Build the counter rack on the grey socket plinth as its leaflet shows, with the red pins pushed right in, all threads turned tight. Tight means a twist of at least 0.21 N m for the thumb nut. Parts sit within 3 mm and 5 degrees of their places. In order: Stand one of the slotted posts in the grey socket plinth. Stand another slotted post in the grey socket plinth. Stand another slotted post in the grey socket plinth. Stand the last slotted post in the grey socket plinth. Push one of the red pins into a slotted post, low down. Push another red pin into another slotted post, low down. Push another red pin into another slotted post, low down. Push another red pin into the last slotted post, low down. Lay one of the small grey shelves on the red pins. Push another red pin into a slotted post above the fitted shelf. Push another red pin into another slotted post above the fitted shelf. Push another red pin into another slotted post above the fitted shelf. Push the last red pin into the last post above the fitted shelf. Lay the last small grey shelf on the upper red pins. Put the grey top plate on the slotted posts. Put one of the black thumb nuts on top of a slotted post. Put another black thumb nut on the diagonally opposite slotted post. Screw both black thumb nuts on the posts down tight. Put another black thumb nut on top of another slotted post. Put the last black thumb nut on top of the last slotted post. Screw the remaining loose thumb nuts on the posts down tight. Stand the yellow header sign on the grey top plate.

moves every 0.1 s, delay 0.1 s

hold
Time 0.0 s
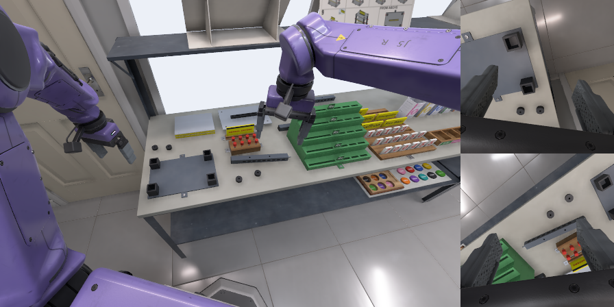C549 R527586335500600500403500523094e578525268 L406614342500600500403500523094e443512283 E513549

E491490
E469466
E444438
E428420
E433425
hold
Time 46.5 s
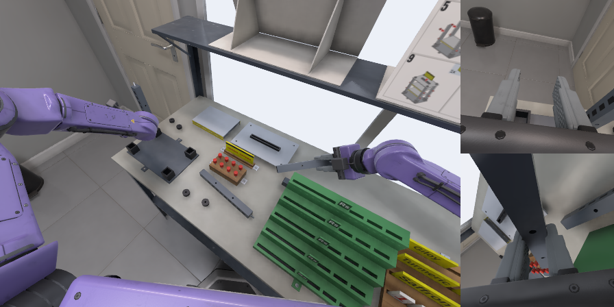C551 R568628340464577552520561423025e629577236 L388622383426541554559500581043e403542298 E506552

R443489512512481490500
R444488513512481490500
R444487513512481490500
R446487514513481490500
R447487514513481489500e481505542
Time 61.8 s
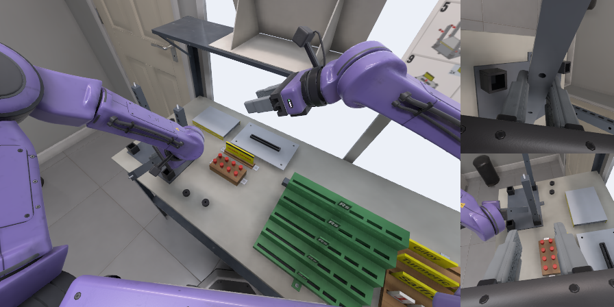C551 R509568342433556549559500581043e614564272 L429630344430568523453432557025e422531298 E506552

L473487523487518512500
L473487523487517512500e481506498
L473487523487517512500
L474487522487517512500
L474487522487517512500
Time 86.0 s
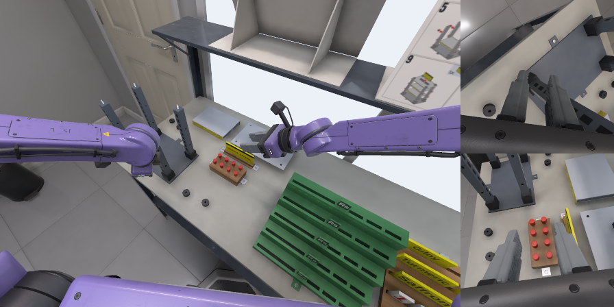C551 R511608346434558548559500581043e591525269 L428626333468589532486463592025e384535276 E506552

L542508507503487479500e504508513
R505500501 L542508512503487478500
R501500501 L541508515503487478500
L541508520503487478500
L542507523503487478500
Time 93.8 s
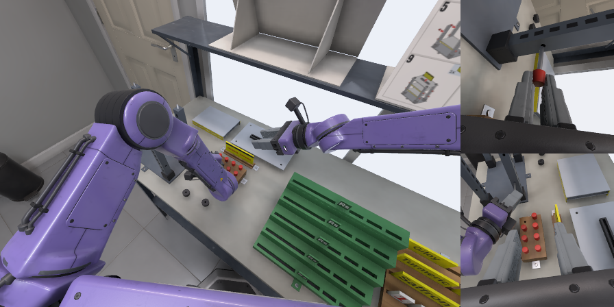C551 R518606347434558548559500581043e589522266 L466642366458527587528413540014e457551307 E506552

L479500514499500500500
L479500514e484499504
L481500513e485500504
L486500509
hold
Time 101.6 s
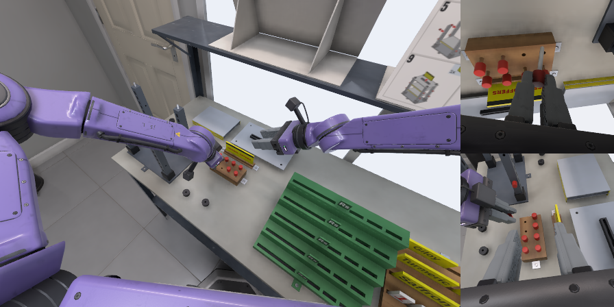C551 R518606347434558548559500581043e589522266 L481638350512589544433475569014e409542302 E506552

L481504491503511522500e517488500
L481504491502511522500e517491501
L481504492502510522500e519492501
L482504492502511522500e521492501
L483503491502511522500e522493501
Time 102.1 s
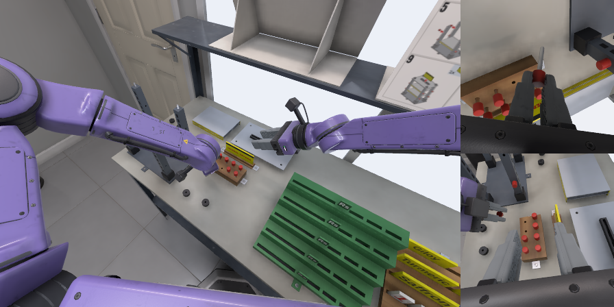C551 R518607347434558548559500581043e590522266 L474640347492588547455455577014e416538302 E506552

L483503491502511522500e523492501
L482503491502510522500e524493500
L482503492503510521500e525494500
L482503492502511521500
L483502492502511522500
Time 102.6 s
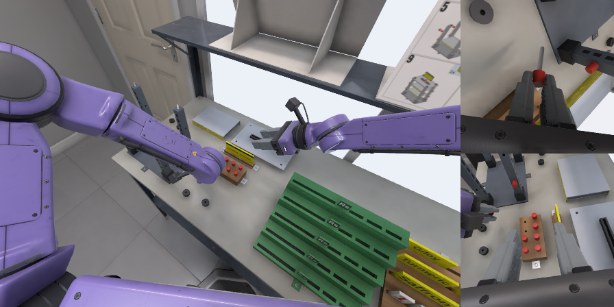C551 R518606347434558548559500581043e589522266 L466641343473581553484442580014e425535302 E506552

L483502492502511522500
L483502492502510522500
L483502492502510522500e528501501
L483502492502510522500e528503501
L483502491502510522500e529505501
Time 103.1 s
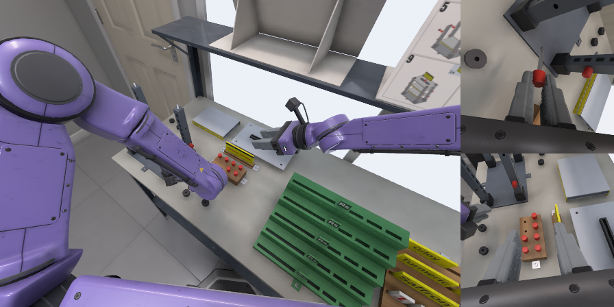C551 R518607347434558548559500581043e589522266 L459642340458568560515440579014e436534301 E506552

L484502492502510522500
L484501492502510522500
L485501493502509521500
L484501497502507517500
L484501501501505512500
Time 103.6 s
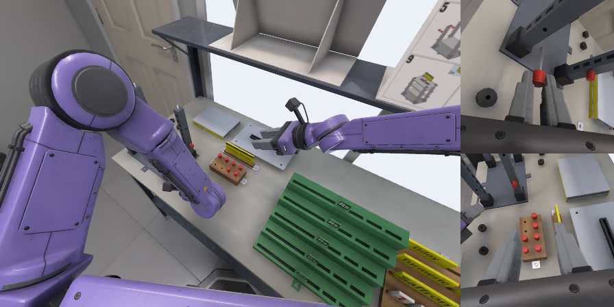C551 R518607347434558548559500581043e589522266 L453643337449552569543447573014e449536301 E506552

L488501503501503507500
L493500502
hold
hold
hold
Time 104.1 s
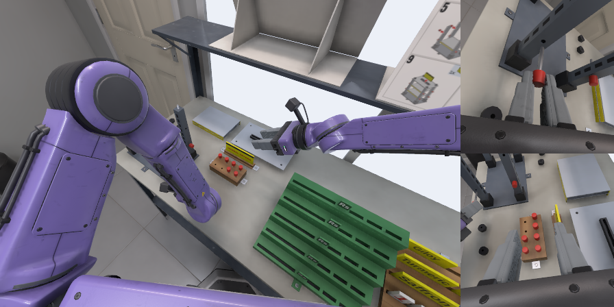C551 R518607347434558548559500581043e590522266 L449643337447547571550450570014e453538301 E506552

L496499503e493500502
L491499506500499500500
L486499509
L484500511
L482500513
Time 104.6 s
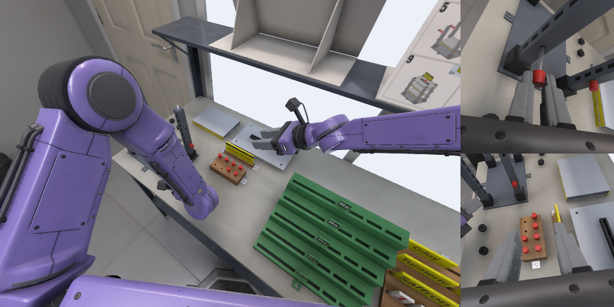C551 R518607347434558548559500581043e590522266 L446643339447547571550450571014e450537302 E506552

L481500514
L480500514e482499503
L482500513e482500503
L487500509
hold
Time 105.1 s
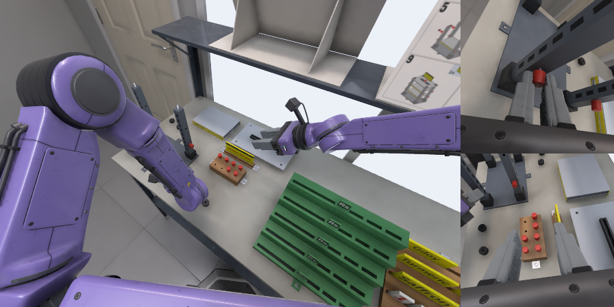C551 R518607347434558548559500581043e590522266 L439643345447547570550450571014e444537303 E506552

hold
L498500501
hold
hold
L499500500
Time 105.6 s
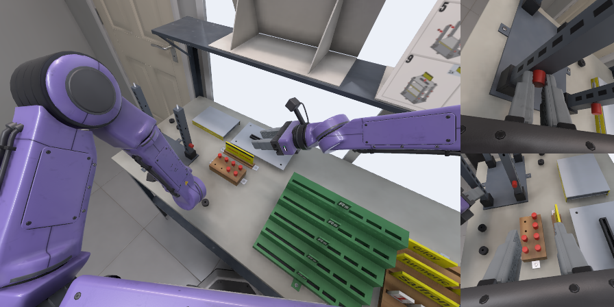C551 R518607347434558548559500581043e589522266 L438643345447547571550450571014e442537303 E506552

L500500499500500500511
hold
hold
L501500500
R500500497 L503499498
R498500485499499501500 L511493489
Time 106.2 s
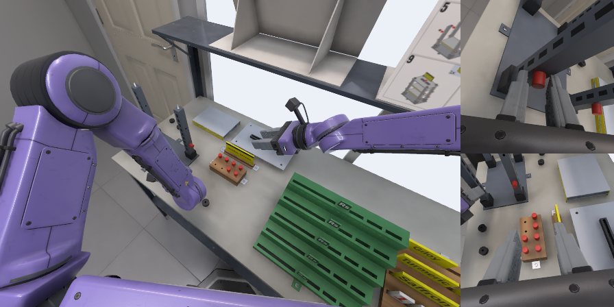C551 R518607347434558548559500581043e590522266 L438643345447547571550450571025e443537303 E506552

R495500470498499501500 L520487480499499498500
R492501455499500501500 L528486481497497492500
R491503447501501500500 L532490489494495486500e484486492
R495501451e564548480 L534496499492493482500e472491497
R500499462e542533479 L535499506491492480500
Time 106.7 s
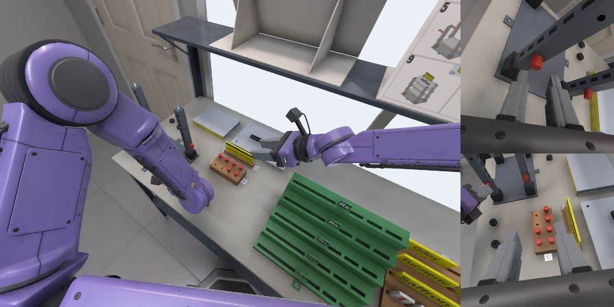C551 R515607335434558547559501581043e601527261 L446639340449552568544449573025e444532300 E506552

R502498477e515508483 L535501508490492479500
L534500507491492478500
L534500506491492478500
L535499506491492478500
L536499506491492478500
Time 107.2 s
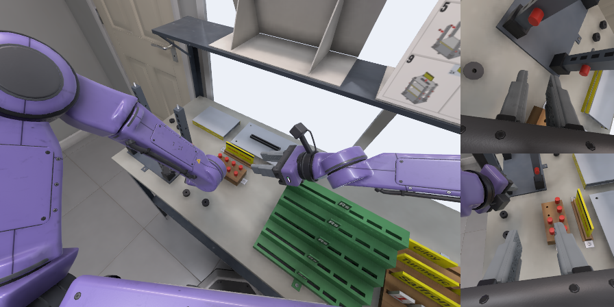C551 R516607325434558548559500581043e612535255 L460639342460574554520449584025e432532300 E506552

L537498506491493478500e479510505
L536498506491492478500e481513506
L536498506491492478500e482515507
L536498506490492479500e485516507
L537498506490492479500e487516508
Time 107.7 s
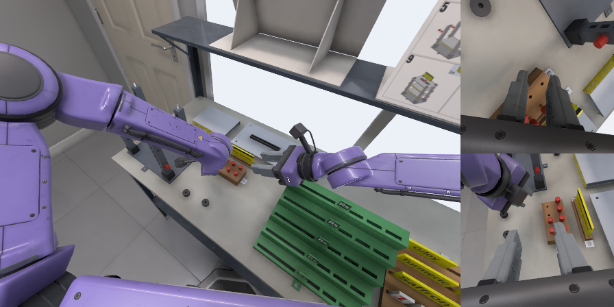C551 R515607325434558548559500581043e612535255 L475638344480590540495459591025e425536302 E506552

L537497506490492479500e489517508
L537497506491492478500e490518508
L537497506491492478500e491519508
L537496506491492479500e492520508
L537496506490492479500
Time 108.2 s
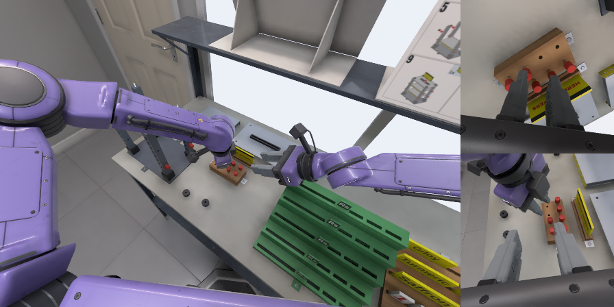C551 R515607325434558548559500581043e612535255 L490637347504597526475476594025e420543305 E506552

L536496506491493480500
L531497505492494482500
L524497504494495485500
L515498502
L508498501498498495500
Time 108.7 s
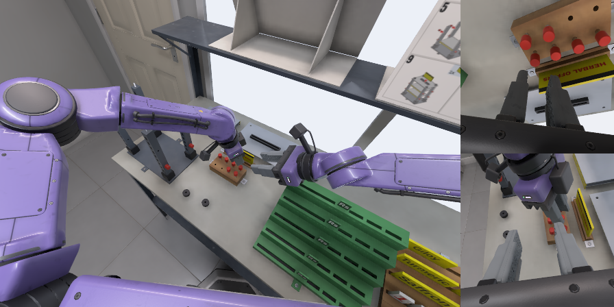C551 R515607325434558548559500581043e611535255 L504636349528595515462496592025e419550308 E506552

hold
L501500500
hold
hold
hold
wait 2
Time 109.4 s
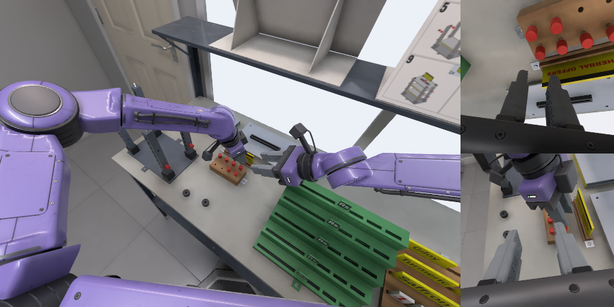C551 R515607325434558548559500581043e612535255 L506635349532594514460500592025e419552309 E506552

hold
L501510500
L502521501
L504533502e509517507
R500500500 L505536503e511520508
L504532502e510519507
L503525501
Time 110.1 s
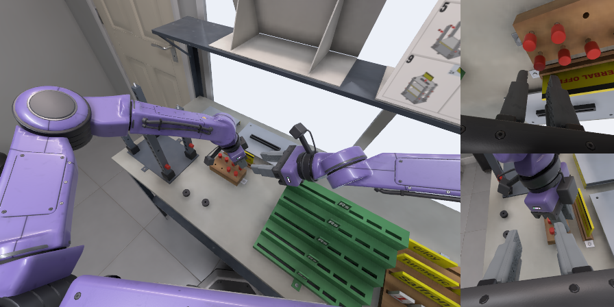C551 R515607325434558548559500581043e611535255 L507644350531594514460500592025e421556311 E506552

L502515501500500500500
hold
hold
L500500500500500500475
hold
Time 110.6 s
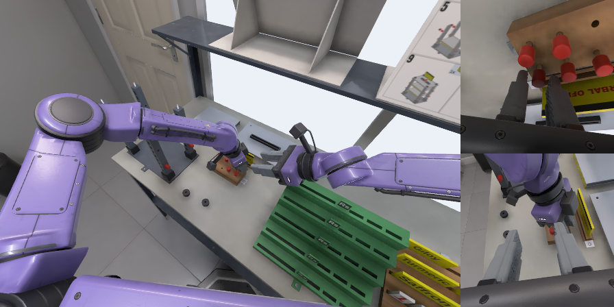C551 R515607325434558548559500581043e611535255 L508650350531594514460500592025e423559312 E506552

hold
hold
L500498500
L500487500
L500475500
L500467500
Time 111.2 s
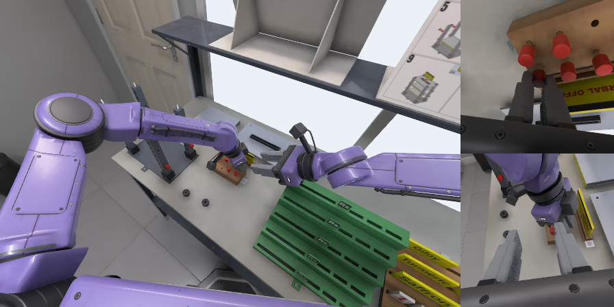C551 R515607325434558548559500581043e611535255 L508650350531594514460500592015e423559312 E506552

L500467499
L500477499
hold
hold
hold
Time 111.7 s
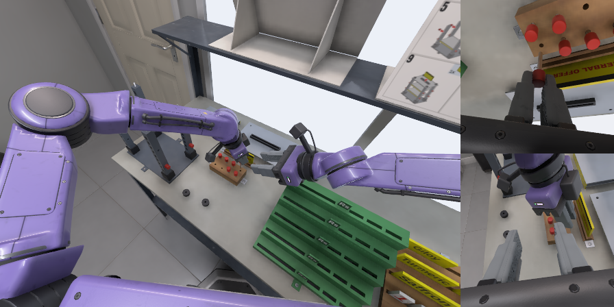C551 R515607325434558548559500581043e611535255 L508639350531594514460500592015e422553310 E506552

L494485499498497496500e483499496
R498499501 L487469495495495491500e468497491
R489494506500500499500 L478452490492492487500e451493483
R477487511499501498500 L472445484490491485500e444492476
R465477510 L468441480488491484500e441495471
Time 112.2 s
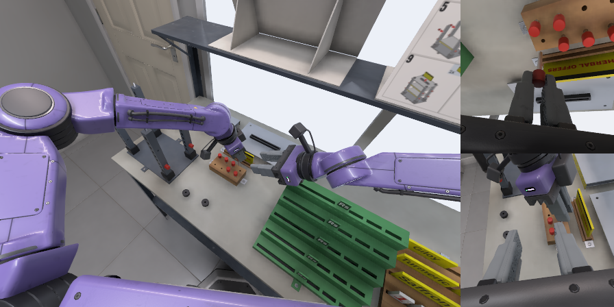C551 R514606325434558548559500581043e610535256 L505631349538592512456507590015e413552307 E506552

R459468504499502498500 L465441478487491484500e442499467
R459460493500502498500e468470499 L465441477487491484500e445503464
R463456483e480478493 L466440477487491484500
R467453475500500499500e494490491 L467440477487491484500
R471454470499498500500 L467439478487491484500
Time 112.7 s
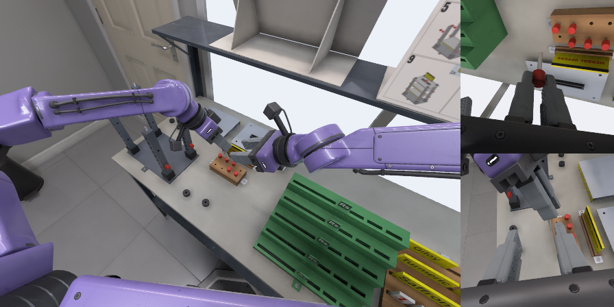C551 R500594326437560549561499579043e599523259 L491607341556583504449532580015e390551294 E506552

R475456466 L467440478487491484500
R479462463499497501500e506499489 L466439479488491484500
R485471464501498502500e510504492 L466440478488491484500
R491481470502499503500e513508495 L467442479488491485500
R497490481502500503500e509506496 L473450482489493487500
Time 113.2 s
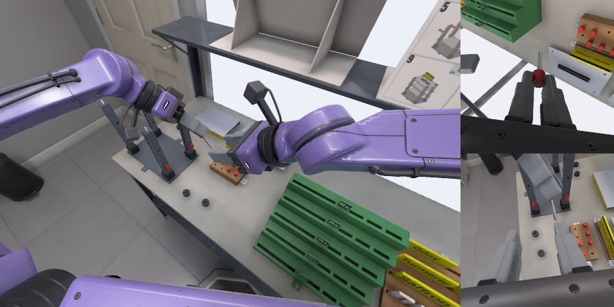C551 R489577312436560547559500581043e600522254 L477582332573568500449556565015e374555278 E506552

L479461487491495490500
L487476492494497494500
hold
hold
L500499500500500499500
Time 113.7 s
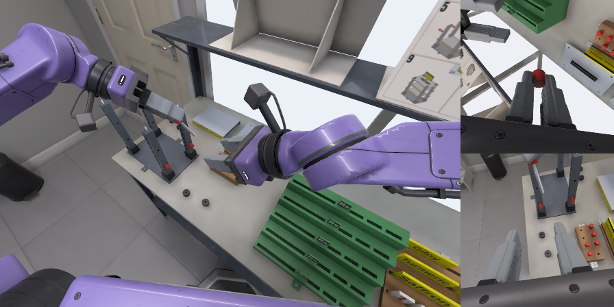C551 R488574307434558548559500581043e602523253 L469567327582558499452569554015e369559269 E506552

hold
L500500500
hold
B496500500
B485500500
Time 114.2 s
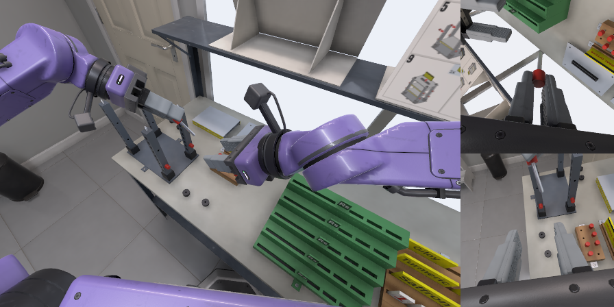C551 R488574307434558548559500581043e602523253 L469567327582557499453569555015e369560269 E506552

B470500499
B455500499
B445500499
B440500499
B441500499
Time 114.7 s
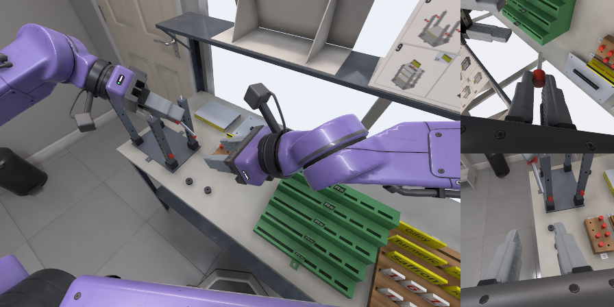C551 R488574307434558548559500581043e601523253 L469567327582557499453569554015e368560268 E506552

B447500499
B459500499
B475500499
B490500501
B499500508
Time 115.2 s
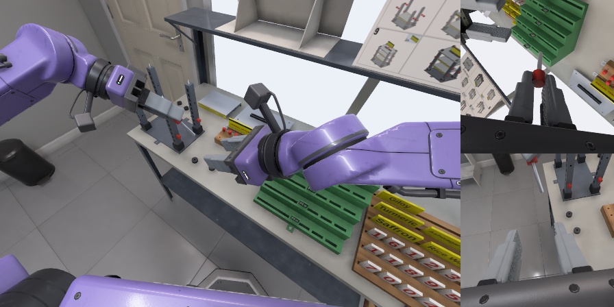C551 R488574308434558548559499581043e602523255 L469567327582557499453569555015e369560270 E506552

B501500519
B501500532
R498499497 L498499497 B500500543
B500500553
L498500499 B500500562
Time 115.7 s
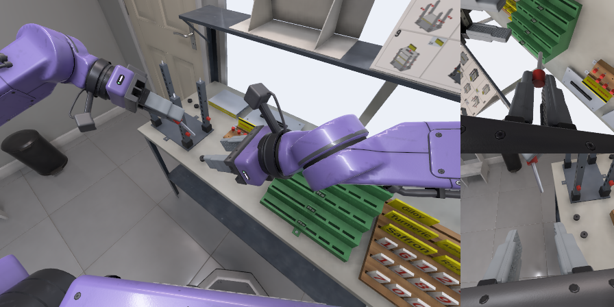C551 R488574307434558548559500581043e601523253 L469567327582557499453569554015e368560269 E506552

L499500501 B500500570
B500500577
R499500500 B500500581
B500500584
B500500585
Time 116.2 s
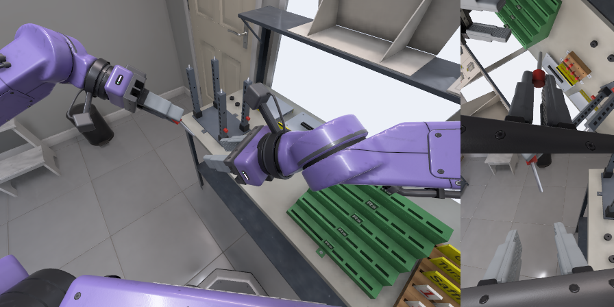C551 R488574307434558548559500581043e601523253 L468567327582557499453569554015e368560268 E506552

B500500586
B500500584
B500500580
B500500573
B500500566
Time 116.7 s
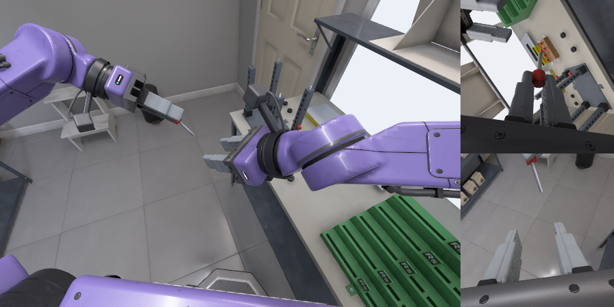C551 R488574307434558548559500581043e601523253 L468567327582557499453569554015e368560268 E506552

B500500558
B500500549
B500500538
L501500500 B500500527
B500500515
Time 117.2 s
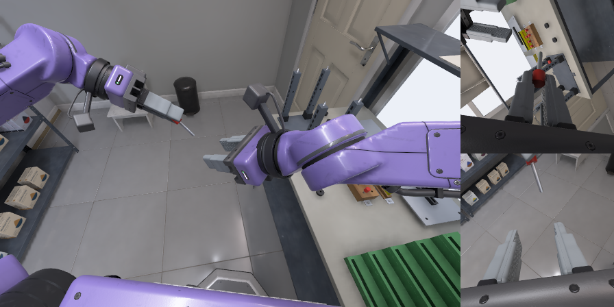C551 R488574307434558548559500581043e601523253 L468567327582557499453569554015e369560268 E506552

R502499500 L502500500 B502500505
B508500500
R502500500 B517500499
R501501502 B527500499
B535500499
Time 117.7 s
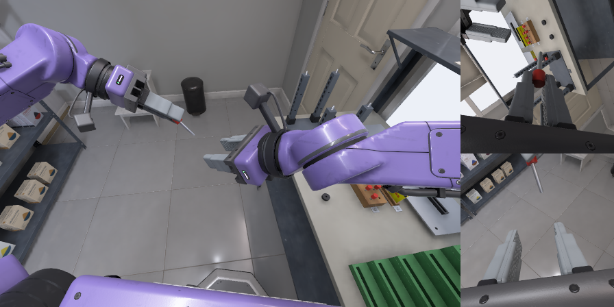C551 R488574308434558548559500581043e601523254 L469567327582557499453569555015e368560270 E506552

B544500500
B551500500
L501500501 B558500500
B564500500
B569500500
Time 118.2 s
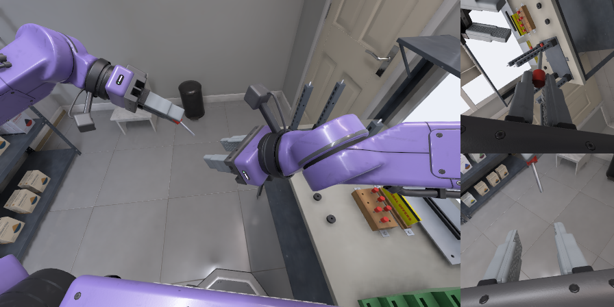C551 R488574307434558548559500581043e602523254 L469567327582557499453569555015e369560269 E506552

B573500500
B575500500
B576500500
B576500500
B575500500
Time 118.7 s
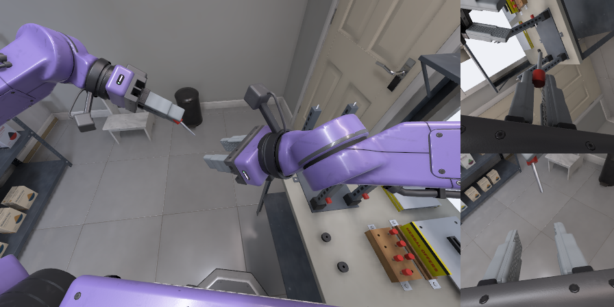C551 R488574307434558548559500581043e602523253 L469567327582557499453569554015e369560269 E506552

B573500500
B569500500
B565500500
B559500500
B552500500
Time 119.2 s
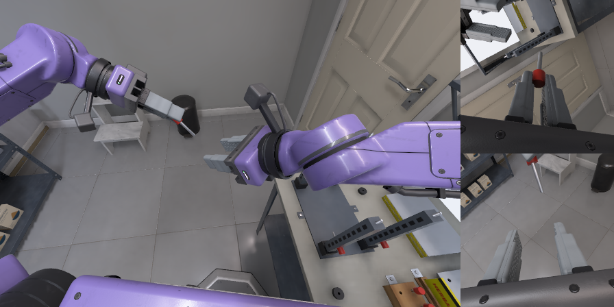C551 R488574307434558548559500581043e601523252 L469567327582557499453569554015e368560268 E506552

B544500500
B536500500
B528500500
B519500500
hold
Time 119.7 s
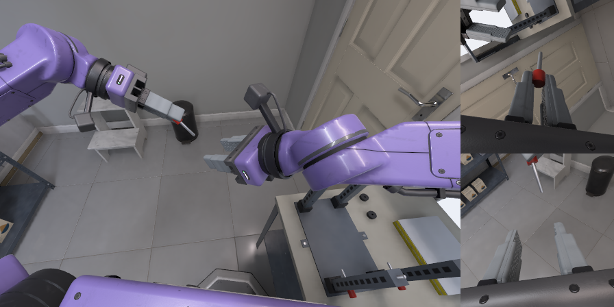C551 R488574307434558548559500581043e601523252 L469567327582557499453569554015e368560268 E506552

B503500498
B501500492
B502500483
B503500474
B505500466
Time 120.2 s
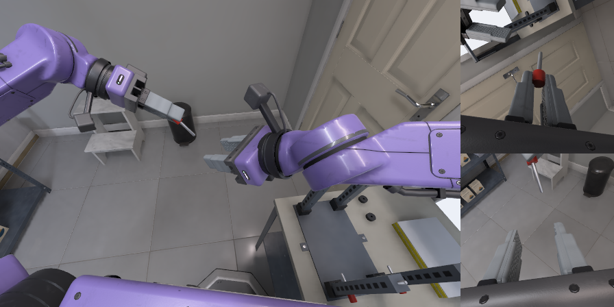C551 R488574308434558548559500581043e602523254 L469567327582557499453569555015e369560269 E506552

B507500459
R501500500 L501500500 B508500452
B509500445
L502500500 B510500439
B511500433
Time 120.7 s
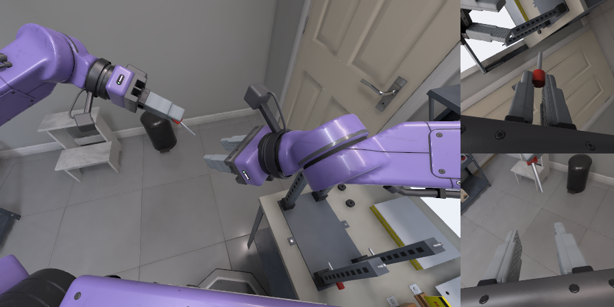C551 R488574307434558548559500581043e602523253 L469567327582557499453569554015e369560269 E506552

B511499428
R501500500 B512499423
B513499419
B514499416
R501500500 B514499412
